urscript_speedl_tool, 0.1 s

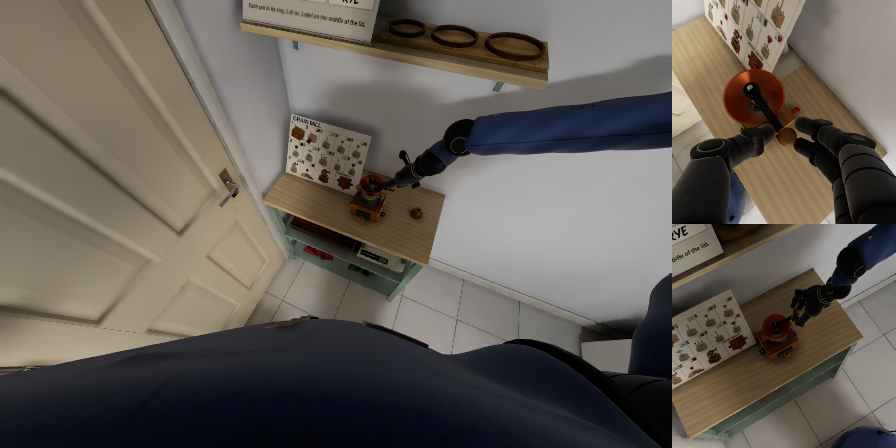R 232 694 608, -19 88 44, 91 -2 42, 24, tips 0 -23 176, 15 23 178, -15 24 178. Base. Camera 930, 0 86 52, 100 0 0

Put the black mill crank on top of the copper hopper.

speedl(in_tool([0.044, 0.006, -0.083, 0.00, 0.00, 0.00]), a=5)
rq_move(215)
set_thumb([0.000, 0.000, 0.000])
set_index([0.000, 0.000, 0.000])
set_middle([0.000, 0.000, 0.000])
set_base([0.000, 0.000, 0.00])
